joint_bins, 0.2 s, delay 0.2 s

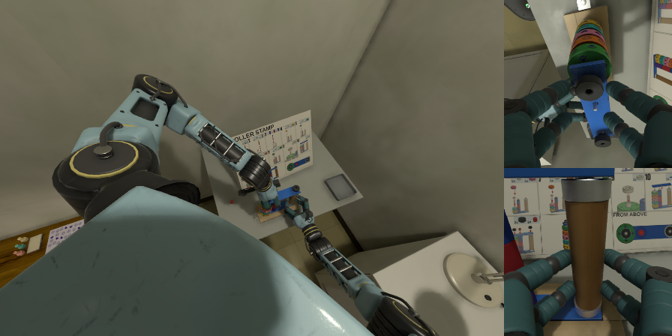R joints 30 6 -96 38 -138 -43 -86, 435 85 71, 50 85 -14, 86 -50 0, 25, tips 19 -21 129, 19 20 130, -19 19 129, -19 -19 130. L joints 72 58 -114 130 40 -54 -43, 343 141 186, 24 -21 -95, 66 75 0, 34, tips 19 25 131, 19 -25 131, -19 -25 131, -19 25 131. Torso joints 861. Base. Head 39 58. Camera 106 45 787, 41 34 -85, 63 -77 0

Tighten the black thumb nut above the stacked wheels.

128 128 128 128 128 128 128 22 128 128 128 128 128 128 128 128 128 128 128 128 110 112 148 120 131 87 207 78 128 128 128 128 128 128 128 128 128 128 128 128 128 128 128 128 128 128
